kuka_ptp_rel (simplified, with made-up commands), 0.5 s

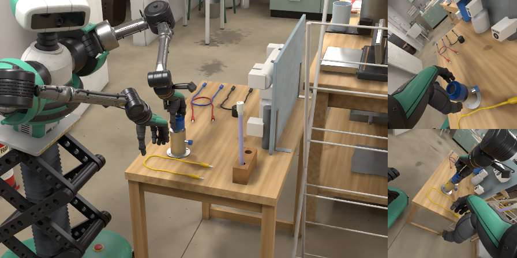R joints -40 134 47 116 135 -37 -43, 437 -69 918, 0 -1 -100, 12 99 -1, 59, tips 15 10 124, 21 84 125, 4 84 125, -12 85 122, -27 84 111. L joints 124 32 -117 113 -86 105 -13, 436 171 891, 1 0 -100, 4 -100 0, 61, tips 15 -9 124, 24 -84 125, 6 -85 125, -10 -41 66, -21 -39 59. Torso joints 193. Base. Camera 1074 -1441 1760, -30 83 -46, 94 33 -2

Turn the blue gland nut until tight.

R: PTP_REL {A1 -0.03, A2 0.07, A3 0.02, A4 -0.05, A5 0.02, A6 0.01, A7 0.01}
R: GRIP(59.2)
L: PTP_REL {A1 0.25, A2 0.25, A3 -0.15, A4 0.83, A5 -1.09, A6 -0.37, A7 -1.48}
L: GRIP(41.6)
L: SET_thumb({thumb_x 0.1, thumb_y -9.7, thumb_z 0.1})
L: SET_index({index_x -1.0, index_y 6.4, index_z 0.1})
L: SET_middle({middle_x 0.0, middle_y 6.3, middle_z 0.1})
